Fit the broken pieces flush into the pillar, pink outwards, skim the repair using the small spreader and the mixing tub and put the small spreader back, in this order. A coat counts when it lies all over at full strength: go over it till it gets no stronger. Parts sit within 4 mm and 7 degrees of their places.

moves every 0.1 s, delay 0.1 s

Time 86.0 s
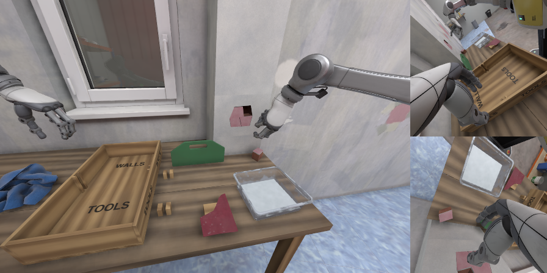C527 R558551377483556581458571442072t511507634i526595635m507595635r489544572e629520291 L378547349500600500401500490056t513485634i525413636m507413635r489457571e358517267

R514509500484507507500
R514509500484508506500e496503507
R513509501485508505500
R512508502485508505500
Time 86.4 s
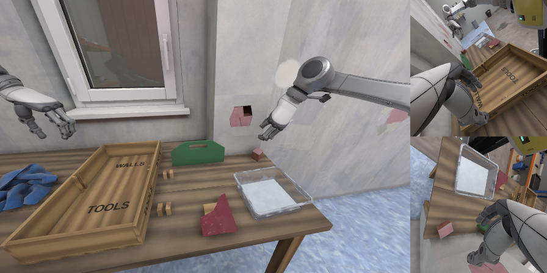C527 R564556377484572567445550433072t511507634i526595635m507595635r489544572e628522293 L378547349500600500401500490056t513485634i525413636m507413635r489457571e358517267

R509508505484509505500
R506507508484509504500
R502506512485510504500
R499505515485510503500
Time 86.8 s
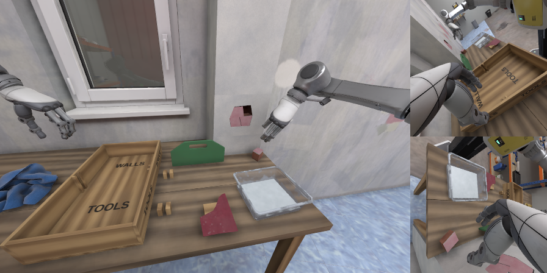C527 R568560378485585550433529431072t511507634i526595635m507595635r489544572e625524298 L378547349500600500401500490056t513485634i525413636m507413635r489457571e358517267

R498504517485510502500
R497505518485510502500
R497510517485511501500
R497516516486511500500
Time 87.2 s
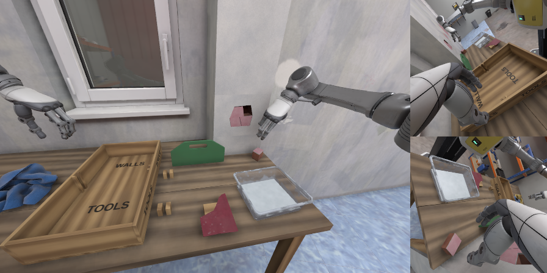C527 R568563385487594531423510438072t511507634i526595635m507595635r489544572e617527309 L378547349500600500401500490056t513485634i525413636m507413635r489457571e358517267

R498529512490508500500
R499540507494505500500
R500537502
R500526500
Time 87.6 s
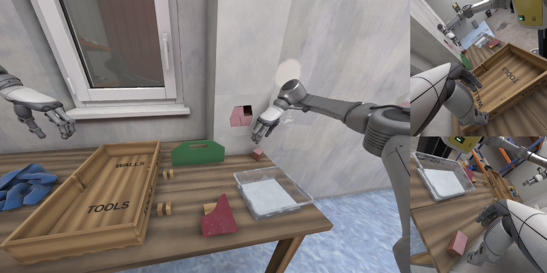C528 R567575390489598517415500447072t511507634i526595635m507595635r489544572e611534317 L378547349500600500401500490056t513485634i525413636m507413635r489457571e358517267

R500512498
hold
hold
hold
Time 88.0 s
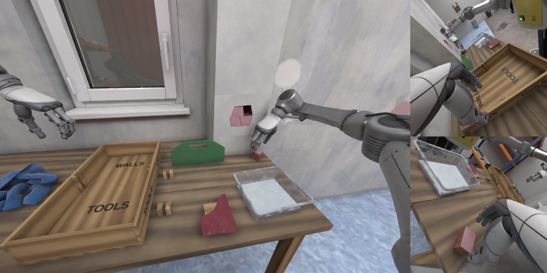C527 R567582390489598517415500447072t511507634i526595635m507595635r489544572e611537317 L378547349500600500401500490056t513485634i525413636m507413635r489457571e358517267

R500510499
R500521499e499508503
R500524499e499509503
R501519499
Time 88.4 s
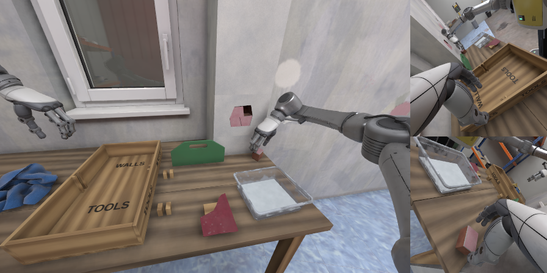C527 R567587390489598517415500447072t511507634i526595635m507595635r489544572e612539317 L378547349500600500401500490056t513485634i525413636m507413635r489457571e358517267

R501511499
hold
hold
hold
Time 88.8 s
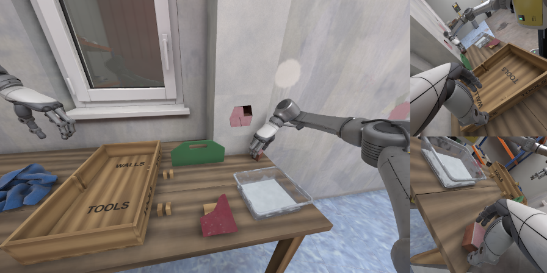C527 R567593390489598517415500447072t511507634i526595635m507595635r489544572e612541317 L378547349500600500401500490056t513485634i525413636m507413635r489457571e358517267

Rt501504500i500497500m500496500
Rt501506500i500495500m500495500
Ri500495500m500495500
Rt501505500i500495500m500495500
Rt501504500i500495500m500495500
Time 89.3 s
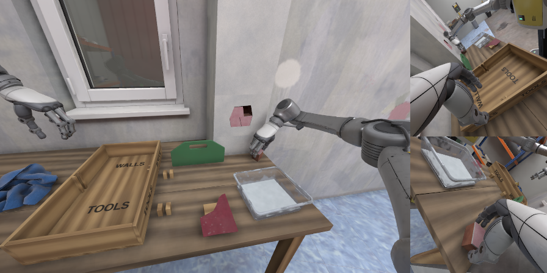C528 R567592390489598517415500447063t512512634i525591635m507591635r489544572e612541317 L378547349500600500401500490056t513485634i525413636m507413635r489457571e358517267

Rt501504500i500495500m500495500
Rt501504500i500495500m500495500
Rt501504500i500495500m500495500
Ri500495500m500495500
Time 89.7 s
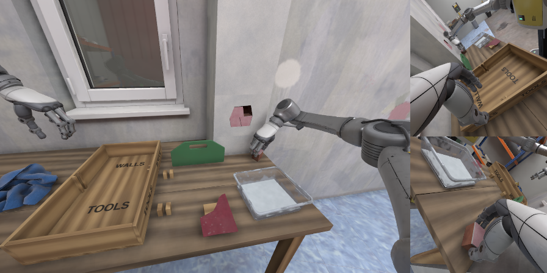C527 R567592390489598517415500447052t513517634i525585635m507585635r489544572e612541317 L378547349500600500401500490056t513485634i525413636m507413635r489457571e358517267

Rt501504500i500495500m500495500
Rt500499500i500495500m500501500
Rt500507499i500497499m500498499r500500499
Rt502521496i499492498m500491497r500500497
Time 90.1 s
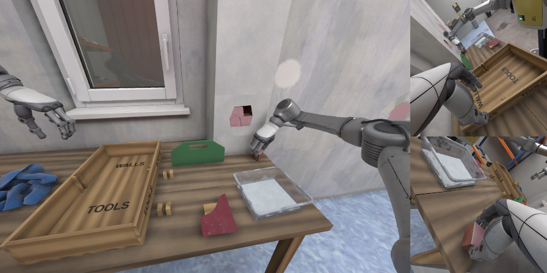C527 R567592390489598517415500447047t513518634i526580636m507581635r489544572e612541317 L378547349500600500401500490056t513485634i525413636m507413635r489457571e358517267

Rt503534491i498486496m499485495
R500492499t503535490i498483496m499484495r500500497
R500480499t503535490i498482496m499482495r500500497
R500465498t503535490r500500497
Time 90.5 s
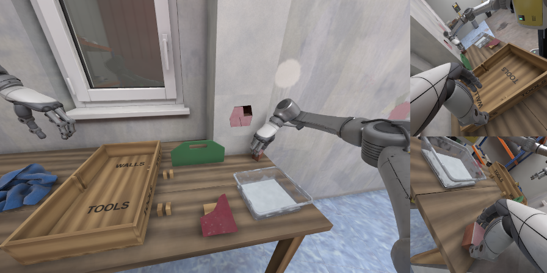C528 R567592390489598517415500447043t514521634i525580635m507580635r489544569e612540317 L378547349500600500401500490056t513485634i525413636m507413635r489457571e358517266

R500453498t503535490r500500497
R500450496503498500500t503535489r500500497
R501455492507494501500t503535489r500501497
R502468488510490501500t503535489r500501497
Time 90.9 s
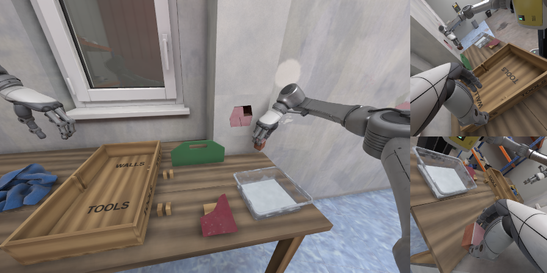C528 R567574390489598518416501446043t514520634i525579635m507579635r489544565e611533316 L378547349500600500401500490056t513485634i525413636m507413635r489457571e358517266

R503481487513488501500t503535489r500501497
R503491487514488501500t503535489r500501498
R503494486514488500500t503535489
R503494486514488499500t503535489r500502499
